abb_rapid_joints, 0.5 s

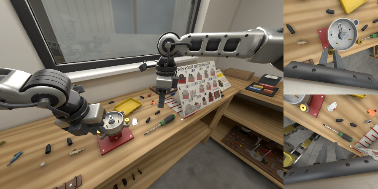R joints 127 48 -111 109 -65 89 -1, 399 -200 188, 0 0 -100, 85 -53 0, 25. L joints 118 33 -108 121 -84 64 74, 387 51 129, 23 -20 -95, -25 -96 14, 18. Torso joints 377. Base. Head -18 31. Camera 125 -28 414, 82 -26 -51, -31 -95 0
T_ROB_R: MoveAbsJ [126.5,47.7,-111.0,108.9,-65.1,89.3,-1.1], vmax, fine, tool0;
T_ROB_R: g_MoveTo 24.7;
T_ROB_L: MoveAbsJ [118.3,33.1,-108.3,121.5,-83.9,63.6,73.6], vmax, fine, tool0;
T_ROB_L: g_MoveTo 18.1;
Set_torso [377.0];
Set_base [0.0,0.0,0.0];
Set_head [-17.8,30.9];

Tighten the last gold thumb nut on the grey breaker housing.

T_ROB_R: MoveAbsJ [126.5,47.7,-111.0,108.9,-65.1,89.4,-1.2], vmax, fine, tool0;
T_ROB_L: MoveAbsJ [116.1,33.9,-106.2,121.7,-85.3,65.1,9.8], vmax, fine, tool0;
T_ROB_L: g_MoveTo 0.0;
